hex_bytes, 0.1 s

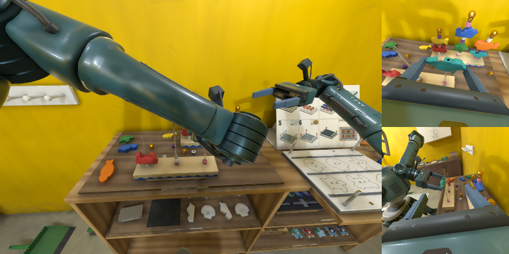R 246 138 404, -97 15 -19, -19 0 98, 91. L 48 213 331, -11 49 86, 99 13 5, 93. Base. Camera 409, 0 52 86, 100 0 0

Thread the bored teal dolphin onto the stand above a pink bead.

8008008008008008002BD7C18098248008008002E5800800800
